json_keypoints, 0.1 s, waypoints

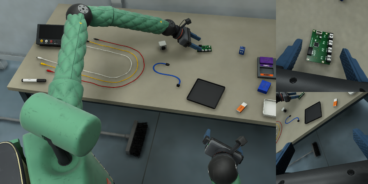R 584 -37 291, 46 70 -54, 65 -68 -33, 110. L 876 695 43, 74 -31 -59, -39 -92 0, 72. Camera 148 -603 1378, 17 63 -76, 93 -36 -9
{"right": {"points": [528.3, -121.8, 356.0, 541.6, 7.1, 313.1, 626.2, -81.7, 269.9]}, "left": {"points": [786.9, 732.8, 113.9, 858.4, 652.7, 43.2, 894.3, 737.4, 43.3]}}

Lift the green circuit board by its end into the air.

{"right": {"points": [528.4, -121.9, 355.8, 541.7, 7.1, 313.1, 626.4, -81.6, 269.8]}, "left": {"points": [787.2, 733.2, 89.5, 858.9, 653.1, 18.9, 894.6, 737.9, 19.1]}}
